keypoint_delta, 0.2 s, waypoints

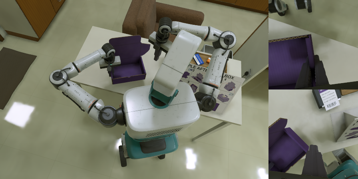R 179 875 646, 0 100 0, 77 0 -64, 0. L -106 1050 629, 0 100 0, -98 0 -21, 9. Base. Camera 1165, 4 90 44, 100 -5 0

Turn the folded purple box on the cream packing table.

R500500500496500503503500497 L501545501511501504494500500 B500500500
